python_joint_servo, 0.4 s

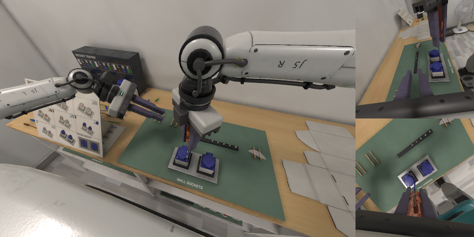R joints 106 5 -91 101 -75 87 138, 344 51 220, 1 1 -100, -69 -73 -1, 25. L joints 48 81 -52 117 -54 48 -68, 430 187 216, 26 -79 -55, -96 -18 -19, 20. Torso joints 376. Base. Camera 145 24 545, 64 21 -74, 31 -95 0
right.servo_j([1.850, 0.095, -1.590, 1.761, -1.305, 1.521, 2.415])
right.gripper.move(0.025)
left.servo_j([0.831, 1.416, -0.915, 2.050, -0.941, 0.832, -1.195])
left.gripper.move(0.020)
torso.move(0.376)
base.move(0.000, 0.000, 0.000)

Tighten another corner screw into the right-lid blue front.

right.servo_j([1.833, 0.090, -1.574, 1.742, -1.307, 1.545, 2.208])
right.gripper.move(0.000)
left.servo_j([0.831, 1.416, -0.914, 2.051, -0.941, 0.833, -1.194])
